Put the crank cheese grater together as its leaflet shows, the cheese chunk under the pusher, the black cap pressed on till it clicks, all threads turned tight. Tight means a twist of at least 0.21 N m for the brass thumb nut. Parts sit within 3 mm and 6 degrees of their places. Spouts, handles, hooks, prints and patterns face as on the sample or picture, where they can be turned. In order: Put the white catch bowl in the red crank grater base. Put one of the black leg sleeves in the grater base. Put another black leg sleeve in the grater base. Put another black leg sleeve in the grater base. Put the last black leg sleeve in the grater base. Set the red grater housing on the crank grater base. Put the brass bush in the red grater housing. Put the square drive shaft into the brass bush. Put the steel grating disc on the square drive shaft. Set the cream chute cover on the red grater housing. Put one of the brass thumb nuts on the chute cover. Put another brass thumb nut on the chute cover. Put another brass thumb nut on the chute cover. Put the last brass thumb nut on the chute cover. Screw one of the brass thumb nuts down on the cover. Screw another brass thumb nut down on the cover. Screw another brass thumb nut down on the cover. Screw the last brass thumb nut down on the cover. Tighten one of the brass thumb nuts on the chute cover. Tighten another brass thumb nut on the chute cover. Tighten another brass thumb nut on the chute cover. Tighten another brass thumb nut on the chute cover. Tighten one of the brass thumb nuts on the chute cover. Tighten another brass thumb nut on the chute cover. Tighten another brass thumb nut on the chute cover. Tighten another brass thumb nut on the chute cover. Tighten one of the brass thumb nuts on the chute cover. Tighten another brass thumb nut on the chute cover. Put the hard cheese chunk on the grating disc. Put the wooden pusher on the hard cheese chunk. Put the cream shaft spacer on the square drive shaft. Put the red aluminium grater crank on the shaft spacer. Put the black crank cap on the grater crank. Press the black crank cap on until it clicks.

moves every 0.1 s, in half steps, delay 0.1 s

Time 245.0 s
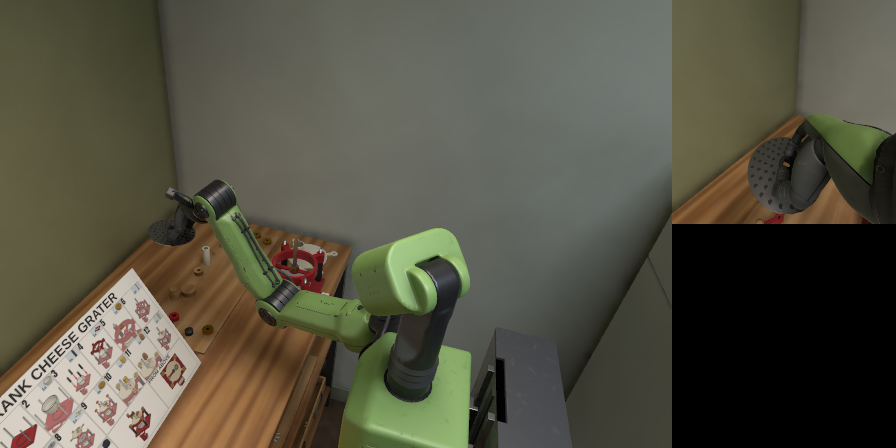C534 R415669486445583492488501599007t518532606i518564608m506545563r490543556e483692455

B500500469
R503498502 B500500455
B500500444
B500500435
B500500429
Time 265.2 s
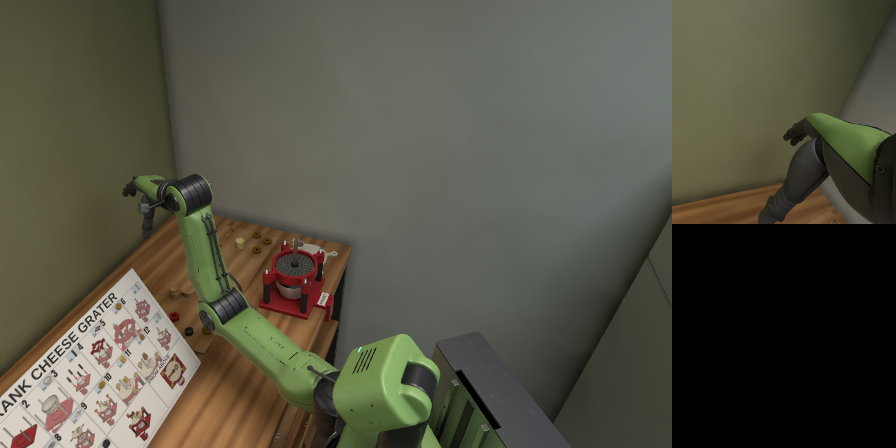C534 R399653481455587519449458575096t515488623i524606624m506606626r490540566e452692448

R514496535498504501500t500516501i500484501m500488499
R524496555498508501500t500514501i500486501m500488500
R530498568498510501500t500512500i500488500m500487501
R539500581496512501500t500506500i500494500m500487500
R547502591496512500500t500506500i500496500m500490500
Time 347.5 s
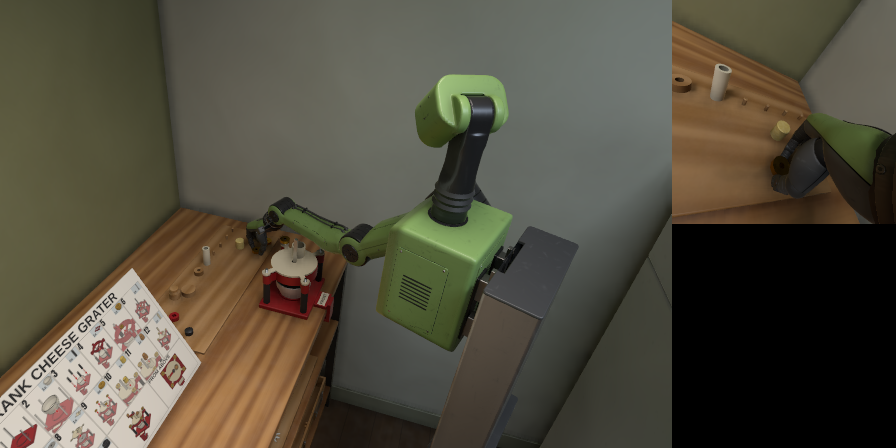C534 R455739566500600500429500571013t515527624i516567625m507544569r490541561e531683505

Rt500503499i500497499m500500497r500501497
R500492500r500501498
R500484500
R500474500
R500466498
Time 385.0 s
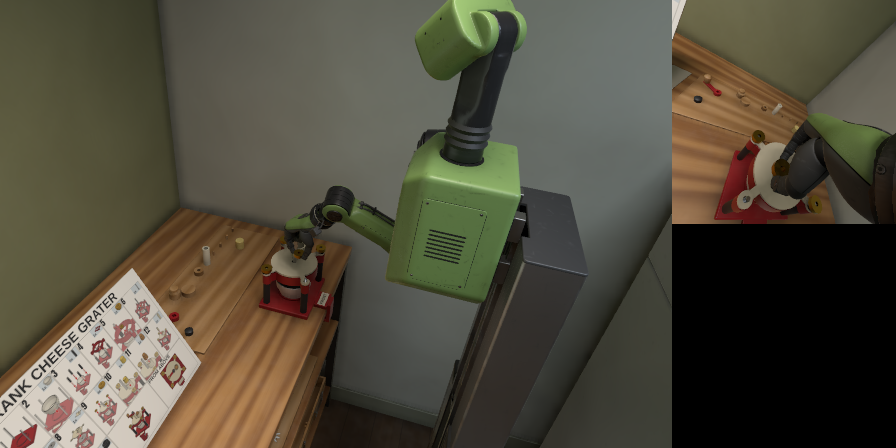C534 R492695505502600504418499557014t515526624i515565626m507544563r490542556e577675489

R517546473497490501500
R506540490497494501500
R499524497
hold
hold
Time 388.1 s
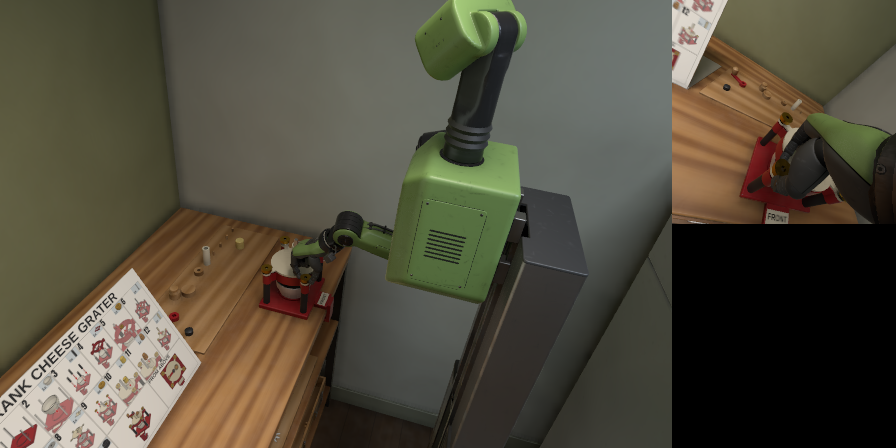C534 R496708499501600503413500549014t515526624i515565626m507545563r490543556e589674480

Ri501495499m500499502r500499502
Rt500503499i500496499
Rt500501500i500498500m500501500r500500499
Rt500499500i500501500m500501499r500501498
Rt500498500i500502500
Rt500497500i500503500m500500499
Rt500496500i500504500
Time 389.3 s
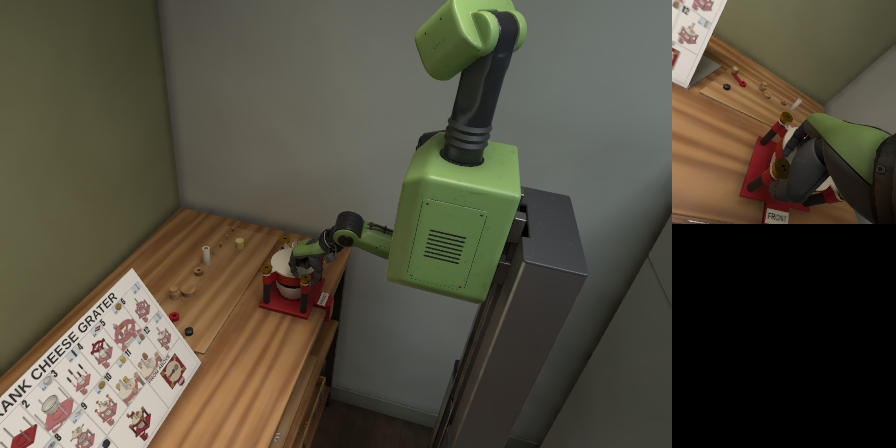C534 R496709499501600502413500549025t515519624i515575626m507543571r490540563e589674480

R500482500
R500464500500502500500
R500456500500504500500
R500462500500504500500
R500478500
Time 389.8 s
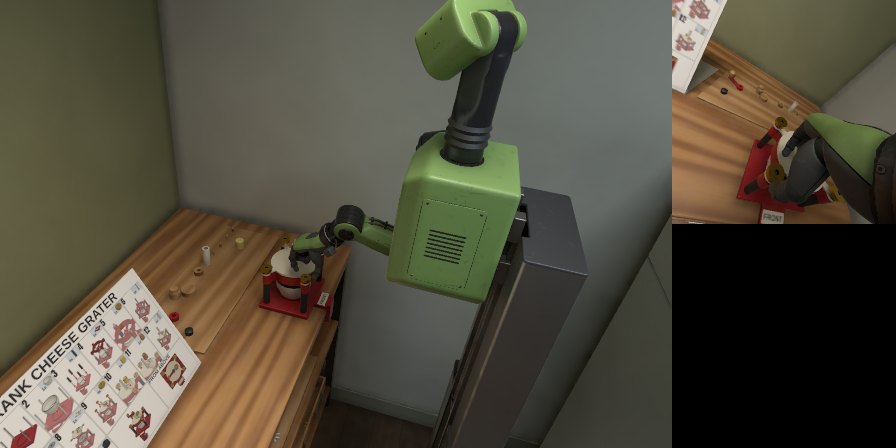C534 R496702499501600503414499550026t515518624i515575626m506543574r490540566e588674481

hold
hold
hold
Rt504502501i500503500m500500502
Rt528515499i501516499m500500514r500499507
Rt548536487i503542490m498528545r498508533
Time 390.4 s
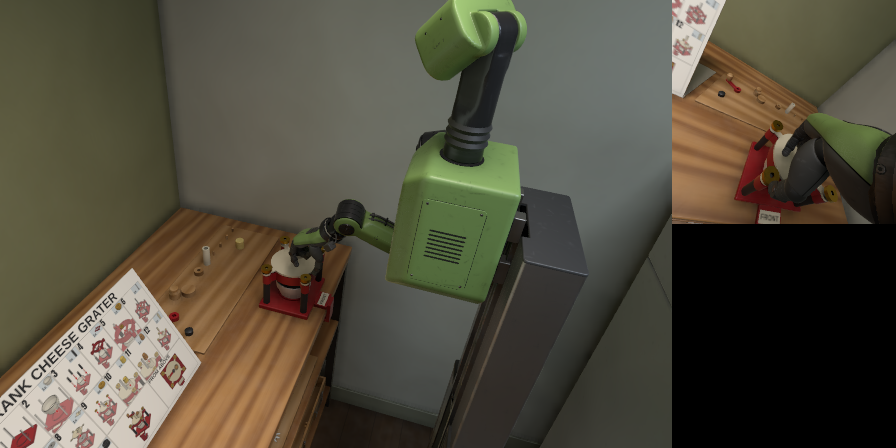C534 R496700499501600503414500551025t524522625i515580626m506542578r490540567e587674482

Rt548556469i507554480m498581544r495549553
Rt521564457i508545478m499601515r492593532
Rt494552461i508523485m501576486r493590500
Rt485529479i505509492m501532482r499553481
Rt491508495i503502498m500507494
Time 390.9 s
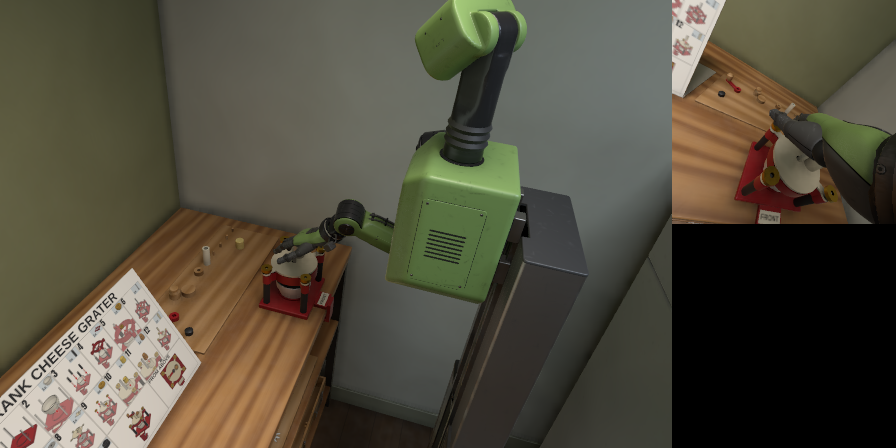C534 R496700499501600503414500551029t565597578i525638603m504644611r482632609e587674482

Rt496497506i502494506m500481511r501494504
Rt492489514i502482514m500425514r503446518
Rt483484516i502477516m501398476r506405492
Rt477481514i502484510m501422442r507414451
Rt481488505i501491505r504455443
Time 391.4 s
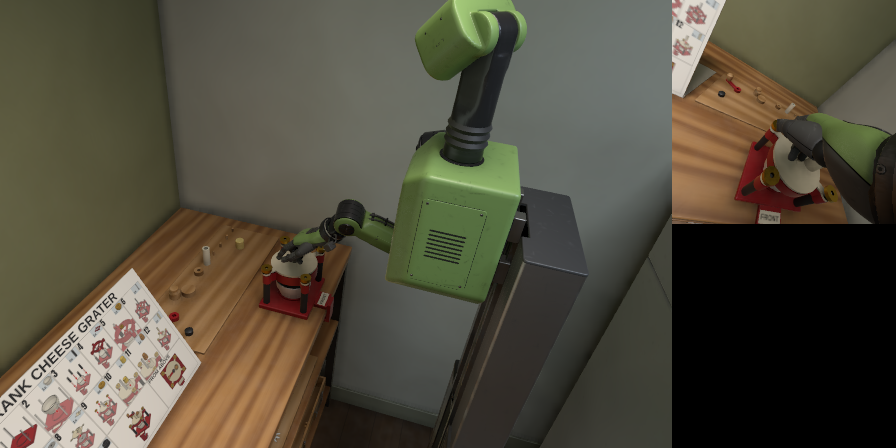C534 R496700499501600503414500551000t543585594i529618618m505543590r489545597e587674482

Rt490494501i500492504
Rt497498499m500500493
Rr500501494
R500494500t500499500
R500484500e500484500
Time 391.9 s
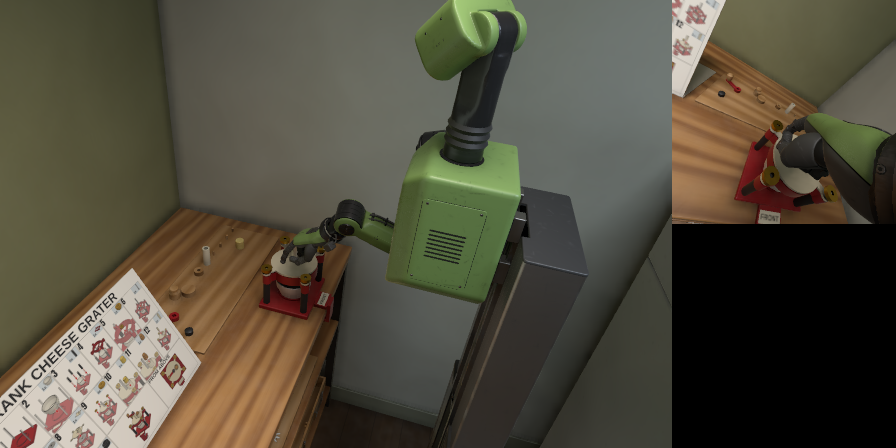C534 R496699499501600503414500551000t533579594i529610622m505540564r490538560e587674482

R500474500e501472498
R500476500e501472498
R500488500e500486500
hold
R500500500
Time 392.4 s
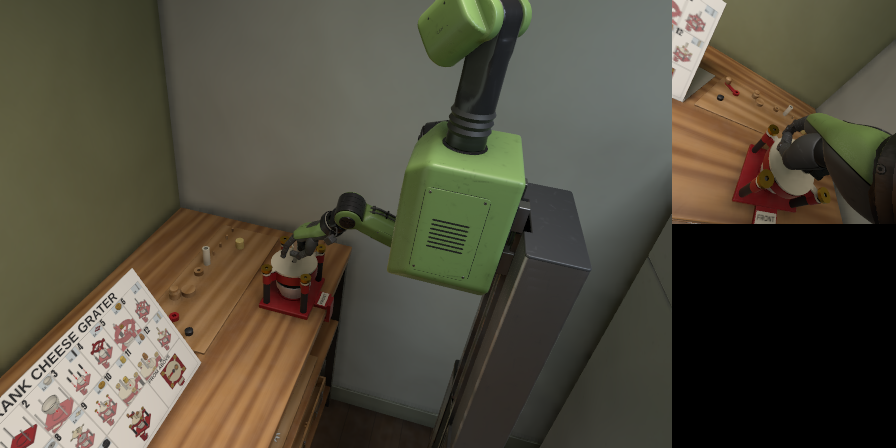C534 R496695499501600503414500551000t533578595i529610622m505540564r490538559e587669482

hold
hold
R508500498497504498500
R518500497494510494500
R529500495491516492500
R536504494490520489500
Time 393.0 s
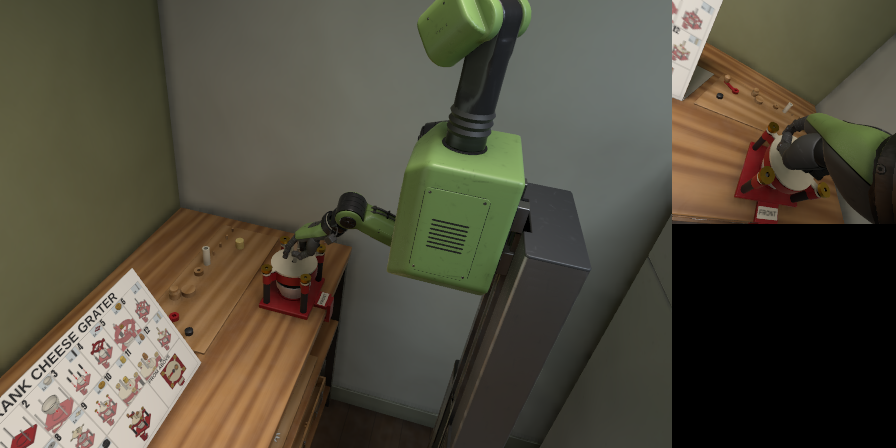C534 R498695499503600501416502554000t533578595i529610622m505540564r490538559e587669482

R539514494488520488500
R536526494490518489500
R523534498494508494500
R509534501
R499522502500498500500
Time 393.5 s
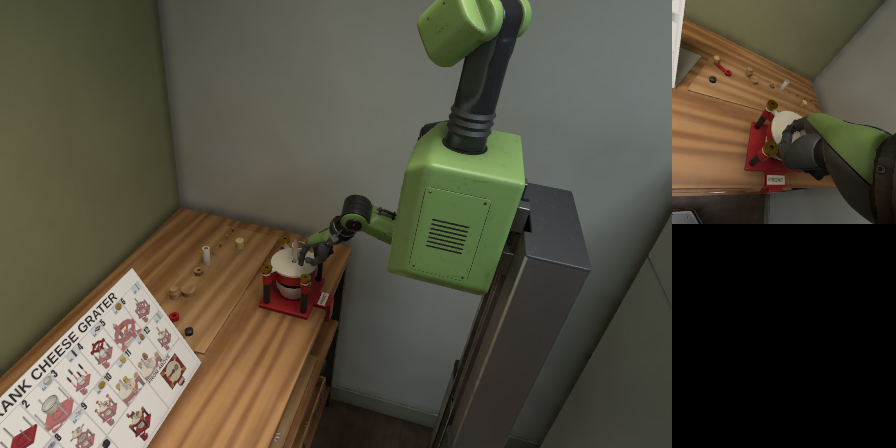C534 R507701497511599492425514565000t533578595i529610622m505540564r490538559e592668482

hold
hold
R501500498
hold
hold
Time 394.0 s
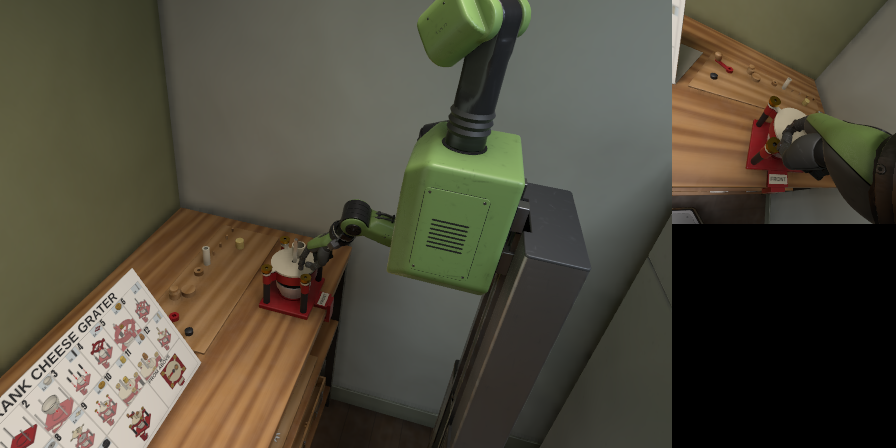C534 R507703497511599492425514564000t533578595i529610622m505540564r490538559e593668481

R500500500
hold
R500502500
R499510502501498498500
R501518503
R499518502500498500500
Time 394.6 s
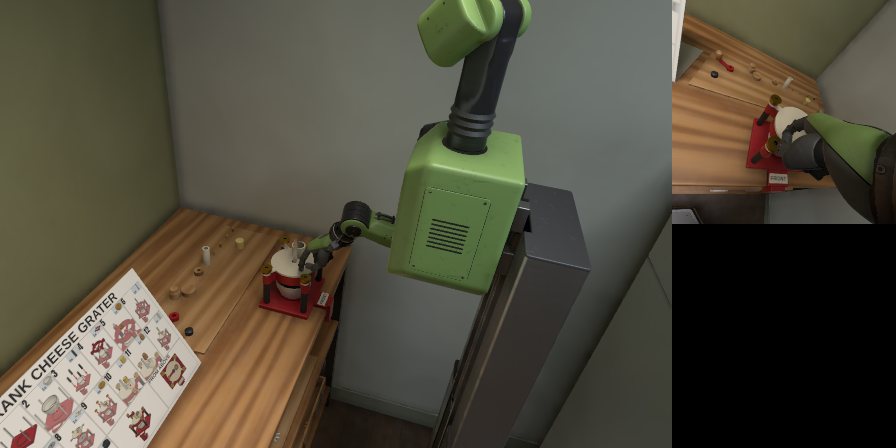C534 R507705498512599492424514564000t533578595i529610622m505540564r490538559e593668481

R502516501500498500500
R507512500500498500500
R514508497
R519504493500498500500
R521502492
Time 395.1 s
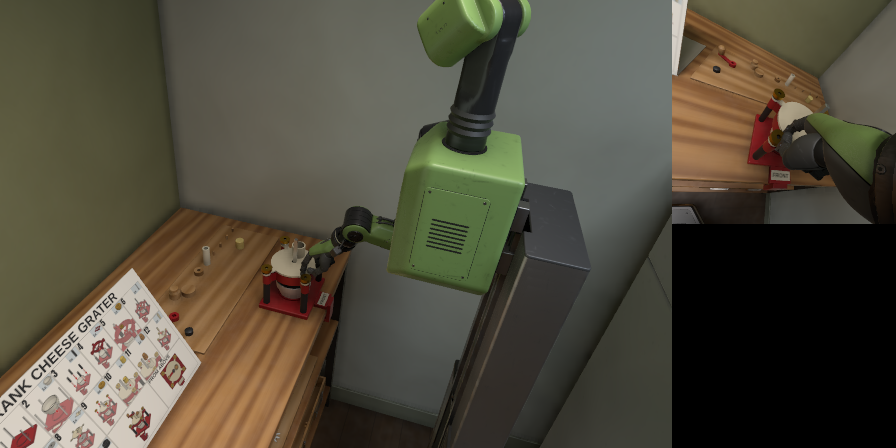C534 R509708497512599492423514563000t533578595i529612621m505540564r490538559e596666481

R520502494500498500500i500499500
R519502493500498500500i500496501
R517500492
R514500490500496500500i501494502
R512500488500494500500
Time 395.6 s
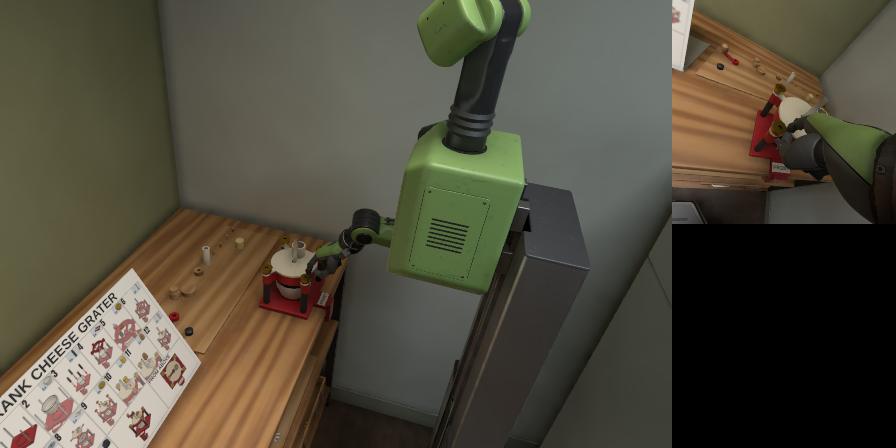C534 R514708496512599492422514561000t533578595i527614619m505540564r490538559e601664481

R508498486500494500500i502494502
R505498484500494500500
R503500483500492500500i503494502
R499500483500492500500
R495500481500492500500i504494503
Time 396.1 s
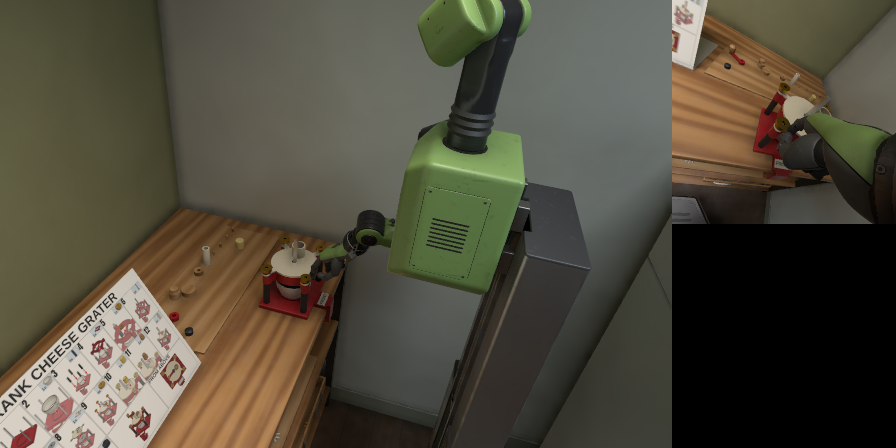C534 R515708494512599492420514558000t533578595i524611621m505540564r490538559e603663479

R493500481500492500500i507493503
R489500479500490500500i508494502
R487500480500490500500i510494502
R482502480500490500500i510497501
R480502483i508499500
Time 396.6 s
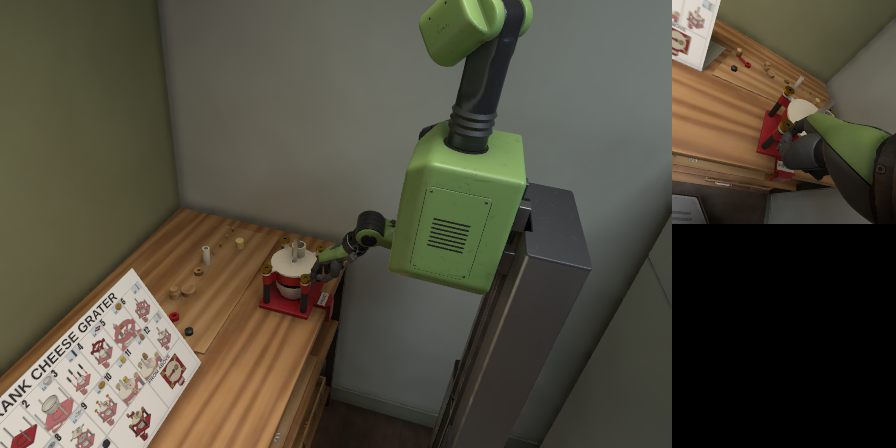C534 R514708492512599493417514554000t533578595i530603624m505540564r490538559e602664476

R483502490i505503499
R486500496i502505498
R487500502500498500500i497505498
R487500502i495504499
R486500503500502500500i496505499
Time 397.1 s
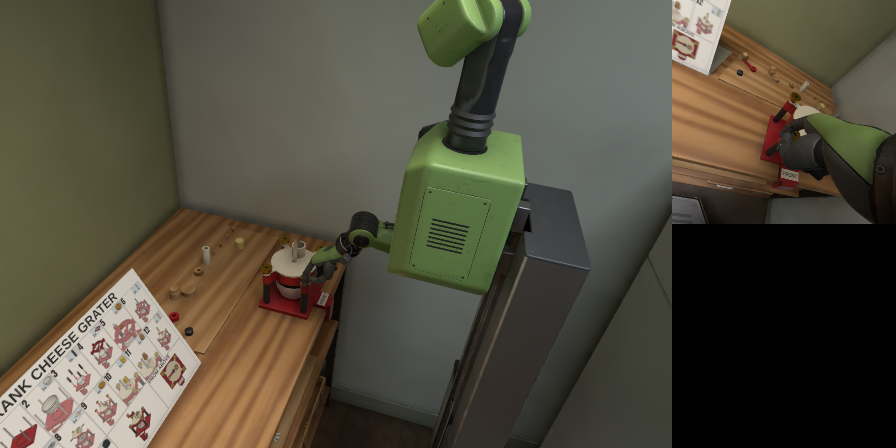C534 R510708491512599494416514552000t533578595i532604623m505540564r490538559e597667474

R486500508i498506498
R487500513500504500500i497508497
R488502516500506500500i497511496
R492502516500506500500
R498500515500508500500i495504498
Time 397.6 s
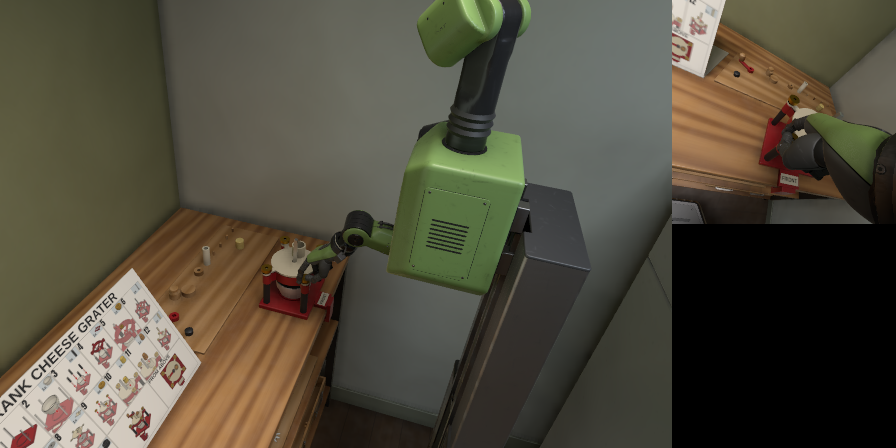C534 R507708492512599493417514554000t533578595i529613620m505540564r490538559e594668475

R502498515500508500500i497501500
R503498514500506500500
R506500513500506500500
R508500510500506500500i499496501
R509500508500506500500i500496501
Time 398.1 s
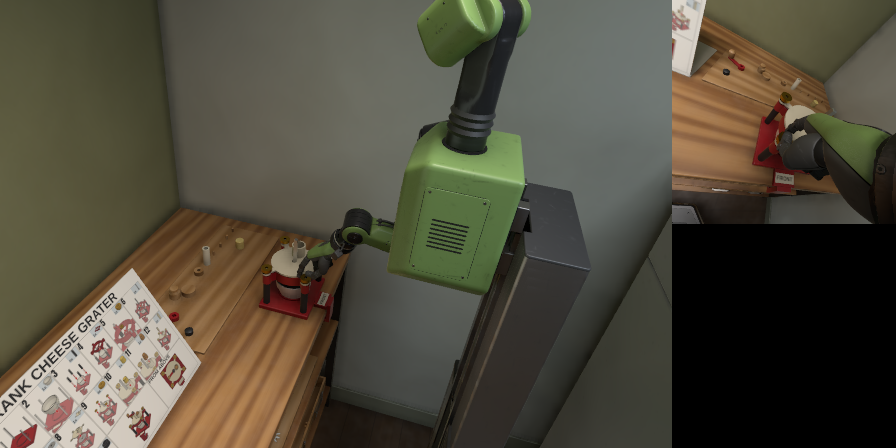C534 R508708496512599492421514559000t533578595i527614620m505540564r490538559e595667479

R510500506
R511500505500504500500i501497502
R515498502i501496502
R514498499500502500500i501495502
R514500497i501495502
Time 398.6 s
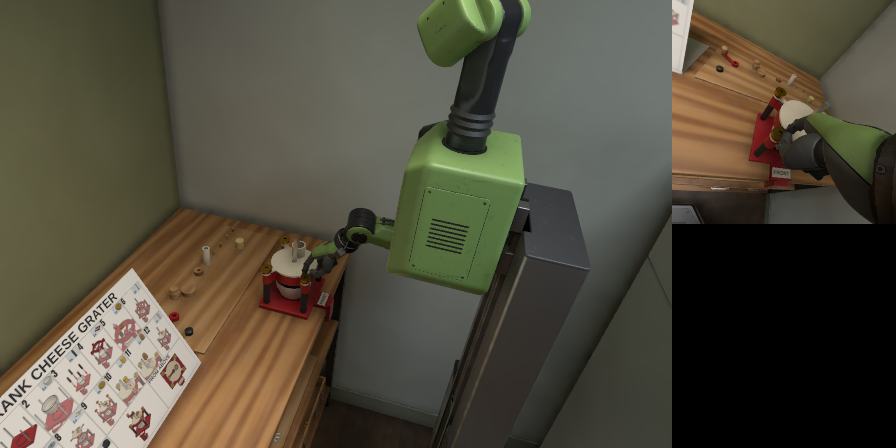C534 R511708497511599492423514562000t533578595i528613620m505540564r490538559e598665481

R515500495i501494502
R514500492500498500500i502493502
R513500490500496500500
R510500487500494500500i502496501
R507500488500494500500i502497501
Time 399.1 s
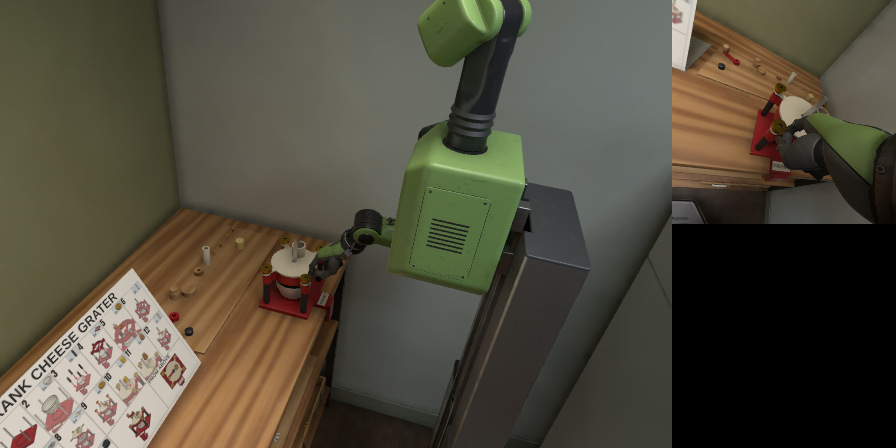C534 R514708496512599492422514561000t533578595i527607622m505540564r490538559e602663481

R503500488500494500500
R501500487500492500500i503498501
R499500483500492500500i504499501
R497498482500492500500i505499501
R494498480500492500500i505498501
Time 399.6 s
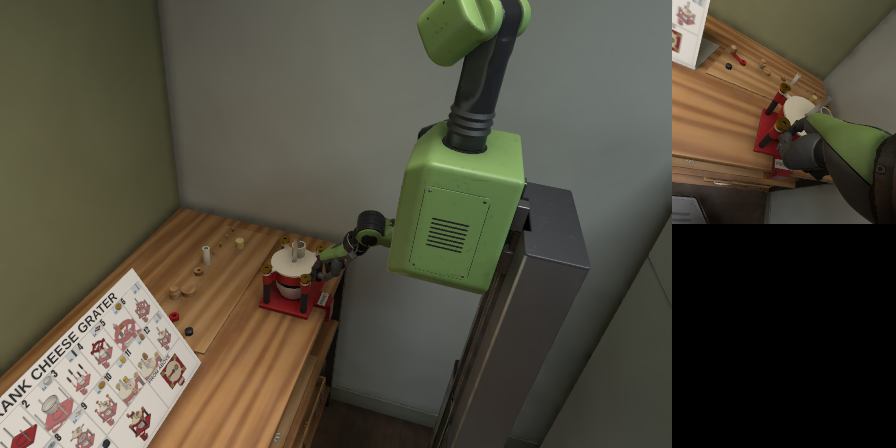C534 R516708494512599493419514558000t533578595i525610622m505540564r490538559e603663479

R488498478500490500500i508498500
R484500483i506501499
R486500492500494500500i504500499
R487502494i502502499
R486500496500496500500i502504499
